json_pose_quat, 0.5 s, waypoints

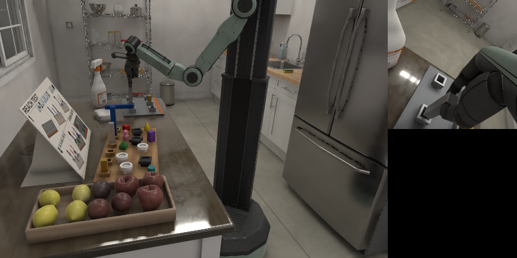R 162 -596 1062, 0 0 -100, -81 -59 0, 6, tips 20 36 149, 22 70 150, 8 54 75, -13 52 67. Base. Camera 1481 362 1462, -85 -36 -39, -40 91 4
{"arm": {"position": [0.162, -0.596, 1.062], "rotation": [0.000, 0.891, -0.454, 0.000], "gripper": 0.006, "thumb": [0.020, 0.036, 0.149], "index": [0.022, 0.070, 0.150], "middle": [0.008, 0.054, 0.075], "ring": [-0.013, 0.052, 0.067]}, "base": [0.000, 0.000, 0.000]}

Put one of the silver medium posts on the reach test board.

{"arm": {"position": [0.161, -0.597, 1.056], "rotation": [0.003, 0.893, -0.450, -0.005], "gripper": 0.000, "thumb": [0.023, 0.054, 0.143], "index": [0.024, 0.053, 0.144]}}
